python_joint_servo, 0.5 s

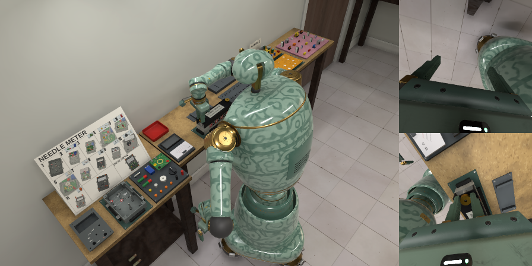R joints 99 1 -80 101 -140 128 157, 406 64 896, 0 -1 -100, 97 -23 1, 24. L joints -39 41 -13 112 30 -58 48, 109 341 497, 0 0 -100, 1 -100 0, 110. Torso joints 200. Base. Camera -459 844 1983, 53 -46 -71, -71 -70 -7
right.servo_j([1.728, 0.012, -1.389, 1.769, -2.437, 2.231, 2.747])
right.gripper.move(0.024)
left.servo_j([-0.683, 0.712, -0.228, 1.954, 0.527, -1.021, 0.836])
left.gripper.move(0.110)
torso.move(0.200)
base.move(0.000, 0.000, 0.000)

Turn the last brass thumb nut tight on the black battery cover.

right.servo_j([1.729, 0.013, -1.387, 1.777, -2.435, 2.234, 2.753])
right.gripper.move(0.050)
